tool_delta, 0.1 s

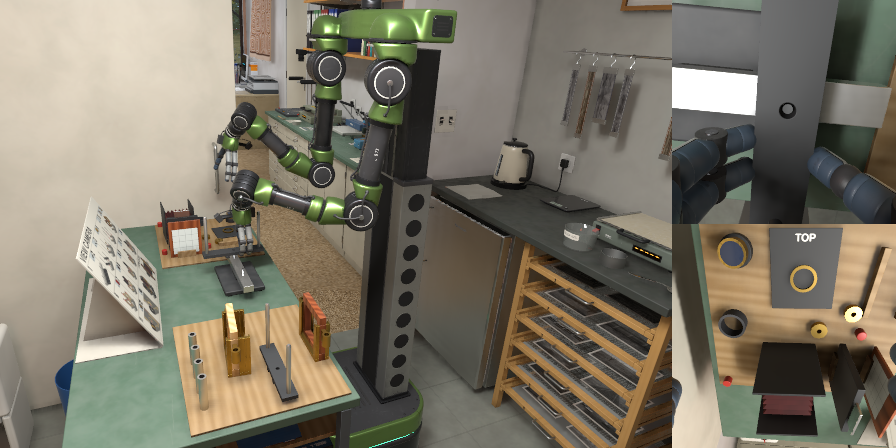R -396 497 1685, -24 97 -10, 54 5 -84, 126, tips 0 -75 146, 12 74 147, -12 74 147. L -271 653 1371, 2 100 -2, -40 3 92, 30, tips 0 23 144, 12 -24 147, -12 -24 146. Base. Camera 1605, 2 38 93, 100 -4 0

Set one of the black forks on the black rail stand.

R500500500500500500500t500500500i500500500m500500500 L500501516500500500485t500475490i500523492m500523492 B500500500
